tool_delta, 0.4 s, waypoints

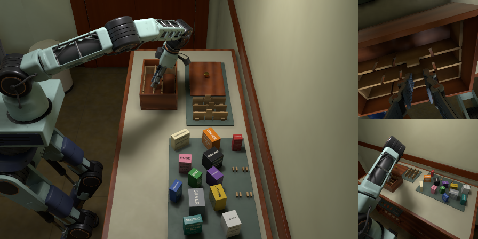R -101 994 1236, -40 91 1, 1 1 -100, 23. Base. Camera 1077, 0 71 71, 100 -1 0

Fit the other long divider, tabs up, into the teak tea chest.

R501500502500500500488 B500500500
